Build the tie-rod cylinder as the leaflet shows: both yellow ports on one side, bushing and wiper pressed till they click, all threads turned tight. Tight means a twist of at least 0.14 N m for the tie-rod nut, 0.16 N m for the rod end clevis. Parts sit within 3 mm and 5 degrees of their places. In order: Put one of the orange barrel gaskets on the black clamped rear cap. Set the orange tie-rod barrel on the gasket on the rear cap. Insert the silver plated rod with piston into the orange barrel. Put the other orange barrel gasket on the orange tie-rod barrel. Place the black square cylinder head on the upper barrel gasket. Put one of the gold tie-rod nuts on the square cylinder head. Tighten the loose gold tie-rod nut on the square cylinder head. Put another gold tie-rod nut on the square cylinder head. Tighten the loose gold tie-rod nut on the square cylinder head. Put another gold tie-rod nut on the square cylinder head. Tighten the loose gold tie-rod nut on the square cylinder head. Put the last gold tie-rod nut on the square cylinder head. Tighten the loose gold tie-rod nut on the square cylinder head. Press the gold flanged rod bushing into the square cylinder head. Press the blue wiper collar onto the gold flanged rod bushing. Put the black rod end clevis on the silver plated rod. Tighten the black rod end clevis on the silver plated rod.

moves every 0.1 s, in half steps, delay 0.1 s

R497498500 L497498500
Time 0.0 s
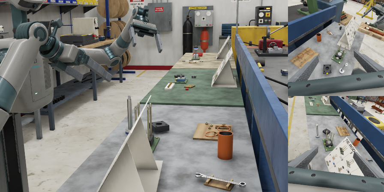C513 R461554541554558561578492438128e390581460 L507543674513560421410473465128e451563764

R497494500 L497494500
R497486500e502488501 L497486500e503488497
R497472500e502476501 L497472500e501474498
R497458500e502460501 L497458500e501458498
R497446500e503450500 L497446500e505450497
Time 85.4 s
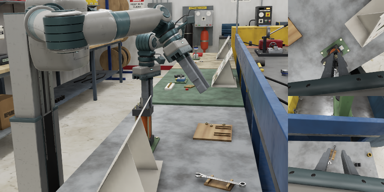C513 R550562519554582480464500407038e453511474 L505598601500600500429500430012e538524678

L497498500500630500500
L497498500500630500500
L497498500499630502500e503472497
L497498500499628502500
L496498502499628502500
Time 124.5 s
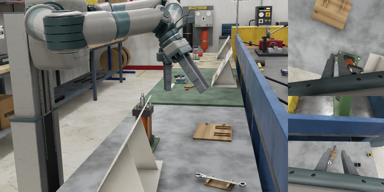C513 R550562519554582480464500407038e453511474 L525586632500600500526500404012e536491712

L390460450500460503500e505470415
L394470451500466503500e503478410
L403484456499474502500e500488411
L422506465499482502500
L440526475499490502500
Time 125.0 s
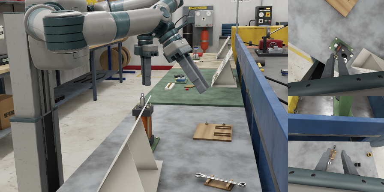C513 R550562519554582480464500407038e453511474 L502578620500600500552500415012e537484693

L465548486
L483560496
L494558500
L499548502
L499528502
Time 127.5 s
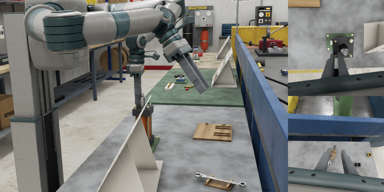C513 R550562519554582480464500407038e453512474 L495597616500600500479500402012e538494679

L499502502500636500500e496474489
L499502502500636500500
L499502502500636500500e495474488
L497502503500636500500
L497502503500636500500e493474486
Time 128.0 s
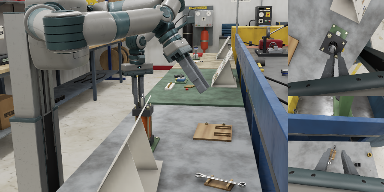C513 R550562519554582480464500407038e453511474 L495597617500600500405500469012e537488677

L497500503500636500500
L497500503500636500500e492476485
L497500503500636500500
L497500503500636500500e490476481
L497500503500636500500
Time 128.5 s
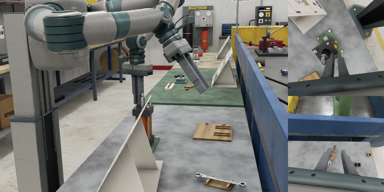C513 R550562519554582480464500407038e453512474 L495597617500600500426500567012e536482674

L497500503500636500500
L497500503500634500500e490480484
L497500503500634500500
L497500503500634500500e489476480
L497500503500634500500
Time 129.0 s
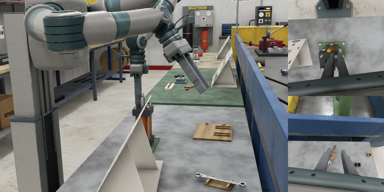C513 R550562519554582480464500407038e453512474 L495597616500600500521500598012e534477670

L497500503500634500500e489478480
L497500503500634500500
L497500503500636500500e489480482
L497500503498636499500
L497500503498634499500e487480481
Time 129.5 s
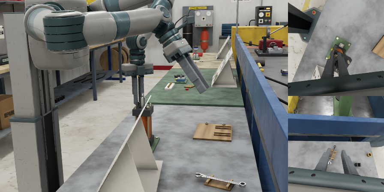C513 R550562519554582480464500407038e453511474 L495597616500600500595500530012e531472666

L497500503500626500500
L497500503500588500500
L497500503500544500500
hold
hold
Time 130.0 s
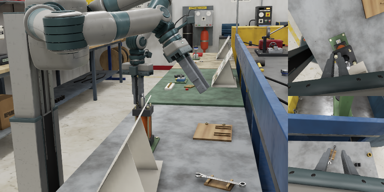C513 R550562519554582480464500407038e453511474 L495597616500600500588500453012e529468663

hold
L497500503500500500510
L497500503500500500506
L499500502500494500500
L499498502500456500500
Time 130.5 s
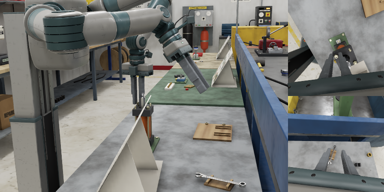C513 R550562519554582480464500407038e453511474 L495598617500600500588500452018e529468663

L499498502500412500500e508514512
L497498503500382500500
L499500504500374500500e511520515
L497500503500372500500
L499500502500370500500
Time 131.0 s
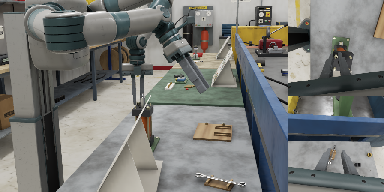C513 R550562519554582480464500407038e453512474 L495598616500600500599500513018e531471666

L499498502500370500500e510522516
L499498502500370500500
L497498503500372500500
L497498503500370500500e510524516
L499500504500370500500
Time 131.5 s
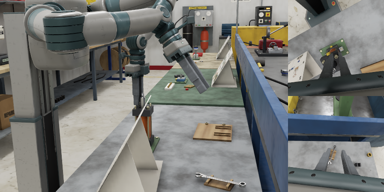C513 R550562519554582480464500407038e453512474 L495598616500600500542500591018e533476669

L497500503500370500500e508522512
L499500502500372500500
L499498502500372500500
L499498502500370500500e508524515
L497498503500370500500
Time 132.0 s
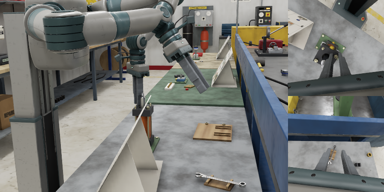C513 R550562519554582480464500407038e453511474 L495598616499600500446500584018e535481673

L497500503501370498500
L497500503500370500500e507526514
L499498502498370499500
L499498502498370499500e505522512
L497500503500372500500
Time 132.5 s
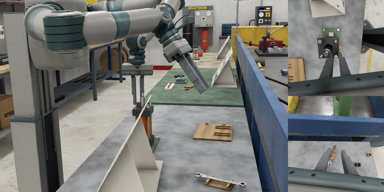C513 R550562519554582480464500407038e453511474 L495597616500600500400500499018e537486676

L499498502500372500500e505526512
L497500503500370500500
L497498503500370500500e504524511
L497498503500370500500
L499498502500378500500
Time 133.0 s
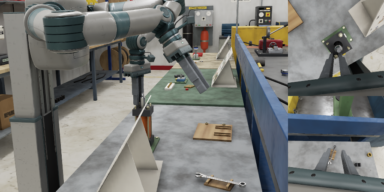C513 R550562519554582480464500407038e453511474 L495598616500600500447500415018e538492679

L499500502500416500500e502520507
L499500502501458498500
hold
L497498503500498500482
hold
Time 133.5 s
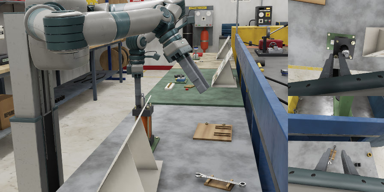C513 R550562519554582480464500407038e453512474 L495598616500600500502500400018e539495680

hold
hold
L499498502500508500500
L499498502500546500500
L499498502500588500500e498482493
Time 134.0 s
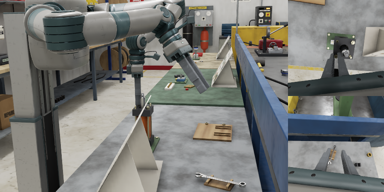C513 R550562519554582480464500407038e453512474 L495598616500600500499500400012e539495680

L499498502500618500500
L499498502500630500500e496470489
L499498502500632500500
L499498502500632500500e495472488
L499498502499632502500
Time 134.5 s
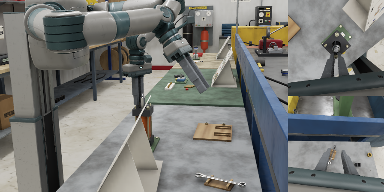C513 R550562519554582480464500407038e453511474 L495598617500600501420500440012e538491677

L499498502499632502500e492474488
L499498502500632500500
L499498502500632500500e493474486
L497498503500632500500
L497498503499632502500e492476488
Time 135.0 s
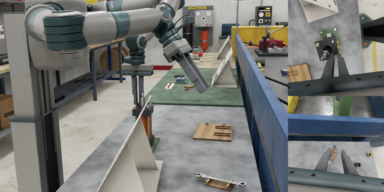C513 R550562519554582480464500407038e453512474 L495598617500600500407500538012e536485674

L497498503499632502500
L496498502500632500500e492474485
L496498502500632500500
L496498502500632500500e490476484
L497498503500632500500
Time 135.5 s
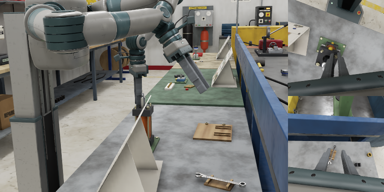C513 R550562519554582480464500407038e453511474 L495598616500600500484500599012e535479671

L497498503500632500500e490476487
L497498503500632500500
L497498503500632500500e489478482
L497498503500632500500
L497498503500632500500e487478481
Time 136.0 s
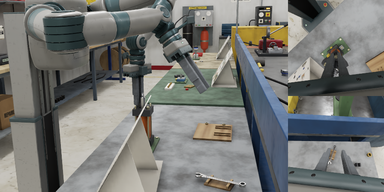C513 R550562519554582480464500407038e453511474 L495598616500600500576500565012e532474668

L497498503500632500500
L497498503500632500500e487478481
L497498503500632500500
L497498503500624500500e487480481
L497498503500586500500
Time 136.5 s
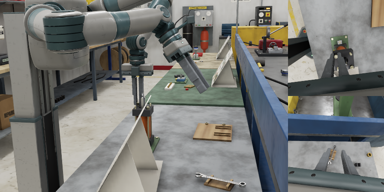C513 R550562519554582480464500407038e453511474 L495598616500600500595500468012e530469664

L497498503500544500500
hold
hold
hold
L497498503500500500510
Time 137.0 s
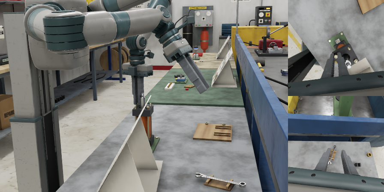C513 R550562519554582480464500407038e453511474 L495598616500600500582500443012e529468662

L497498503500500500506
L497498503500492500500
L500500503500454500500
L500500503500412500500e510516513
L499500504500384500500
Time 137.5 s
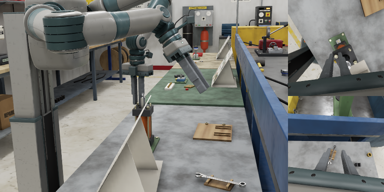C513 R550562519554582480464500407038e453511474 L495598616500600500590500456018e529468663

L497498503500374500500
L496498502500372500500e511522515
L496498502500370500500
L499498502500370500500
L499498502500370500500e511522518
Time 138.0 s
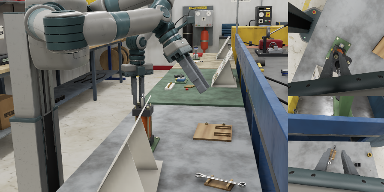C513 R550562519554582480464500407038e453512474 L495598617500600500586500550018e531472666

L500500503500370500500
L497500503500370500500e510522513
L497500503500370500500
L497498503500372500500e510524516
L499500502500372500500
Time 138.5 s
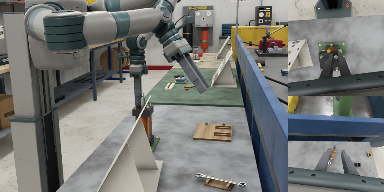C513 R550562519554582480464500407038e453511474 L495598617500600500503500600018e534477670

L499498502500370500500e507522514
L497500503500370500500
L497498503500370500500
L499498502498370499500e508524515
L499498502500370500500
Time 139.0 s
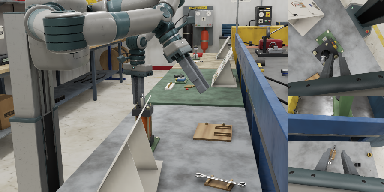C513 R550562519554582480464500407038e453512474 L495598616499600500417500556018e536483674

L497498503500370500500
L497500503500372500500e505526512
L497500503501372498500
L499498502501372498500
L499498502500370500500e505524512
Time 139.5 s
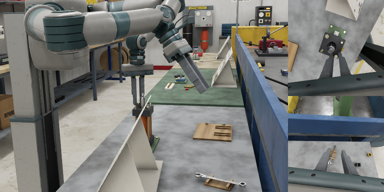C513 R550562519554582480464500407038e453512474 L495598617500600500408500461018e537488677

L497500503498370499500
L499498502498370499500
L497500503500378500500e504524511
L497500503500414500500
L499498502
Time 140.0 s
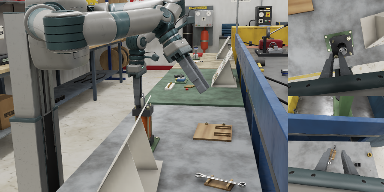C513 R550562519554582480464500407038e453511474 L495598617500600500481500402018e539494680

hold
L499498502500498500482
hold
hold
hold
L497500503500508500500
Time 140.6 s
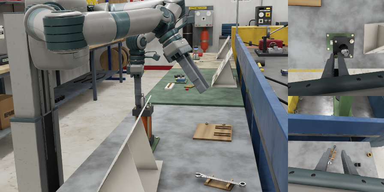C513 R550562519554582480464500407038e453511474 L495598616500600500492500400012e539495680

L497500503500546500500
L497500503500588500500
L497500503500616500500e496476489
L497500503500626500500
L497500503500628500500
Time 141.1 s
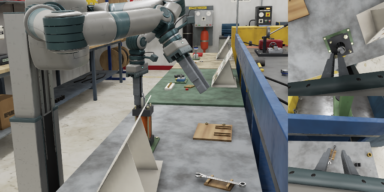C513 R550562519554582480464500407038e453511474 L495598616500600500451500413012e538493679

L499500502500630500500e495476488
L499500502500630500500
L499500502500630500500e495474488
L497500503500630500500
L497500503500630500500e493474486
